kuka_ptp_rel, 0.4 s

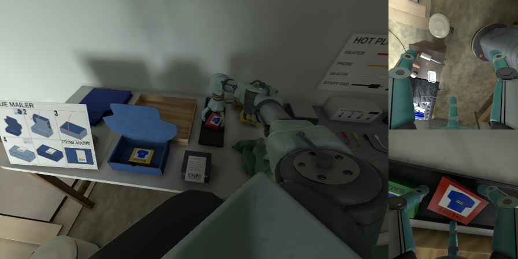R joints 61 47 -75 37 108 -84 -102, 535 -545 27, 0 0 -100, -41 91 0, 104, tips 0 -60 146, 52 30 147, -52 30 147. L joints -14 129 0 109 -78 77 -96, 386 453 357, 0 0 -100, 0 -100 0, 142, tips 0 82 147, 71 -41 147, -71 -41 147. Torso joints 437. Base. Head -38 49. Camera 88 -48 690, 52 -40 -76, -61 -79 0

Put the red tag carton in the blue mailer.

R: PTP_REL {A1 0.00, A2 -0.12, A3 0.09, A4 -0.25, A5 -0.03, A6 -0.03, A7 -0.14}
R: GRIP(86.2)
R: SET_thumb({thumb_x 0.0, thumb_y 14.2, thumb_z 0.0})
R: SET_index({index_x -10.4, index_y -6.1, index_z 0.0})
R: SET_middle({middle_x 10.8, middle_y -6.1, middle_z 0.1})
L: PTP_REL {A1 -0.08, A2 0.01, A3 0.05, A4 -0.05, A5 0.01, A6 0.00, A7 -0.01}
